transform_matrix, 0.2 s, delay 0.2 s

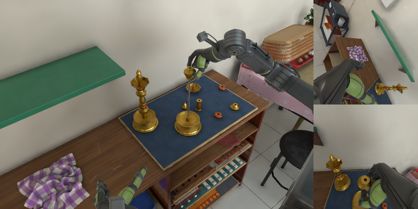R 563 -179 305, 28 40 -87, 80 -60 -2, 25, tips 16 20 107, 16 74 108, 6 45 62, -10 42 56, -22 42 51. L 407 302 332, 61 -76 -24, -64 -65 41, 96, tips 15 12 123, 21 -106 124, 4 -106 125, -13 -107 122, -28 -104 102. Base. Camera 110 454 841, 54 -52 -66, -73 -68 -6
right matrix: 0.533 0.798 0.280 0.563 0.688 -0.602 0.405 -0.179 0.492 -0.023 -0.871 0.305; gripper: 0.025; thumb: 0.016 0.020 0.107; index: 0.016 0.074 0.108; middle: 0.006 0.045 0.062; ring: -0.010 0.042 0.056; little: -0.022 0.042 0.051
left matrix: 0.464 -0.643 0.609 0.407 0.097 -0.646 -0.757 0.302 0.880 0.411 -0.238 0.332; gripper: 0.096; thumb: 0.015 0.012 0.123; index: 0.021 -0.106 0.124; middle: 0.004 -0.106 0.125; ring: -0.013 -0.107 0.122; little: -0.028 -0.104 0.102
base: 0.000 0.000 0.000

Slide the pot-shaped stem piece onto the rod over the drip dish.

right matrix: 0.532 0.799 0.281 0.563 0.688 -0.602 0.405 -0.179 0.493 -0.022 -0.870 0.296; gripper: 0.009; thumb: 0.018 0.037 0.101; index: 0.019 0.056 0.100; ring: -0.010 0.042 0.057; little: -0.021 0.042 0.051
left matrix: 0.464 -0.644 0.609 0.407 0.097 -0.646 -0.757 0.302 0.881 0.410 -0.237 0.332
